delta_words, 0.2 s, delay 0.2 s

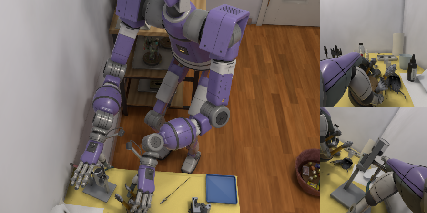R -259 1104 584, -10 87 -48, -26 -49 -83, 96, tips 47 -31 111, 26 149 89, 4 153 102, -18 145 97. L -104 1088 479, -48 75 -46, -30 35 89, 61, tips 15 -10 123, 20 -85 125, 4 -86 125, -12 -98 121. Base. Camera 1827, 0 76 65, 100 0 0

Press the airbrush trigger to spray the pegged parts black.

R down 24 away 4 tipaway 3t500499500i500494508m500500500r500500501 L right 1 away 1 ccw 1 close 15t502465493i500521499m500510498r501508501 B500500500
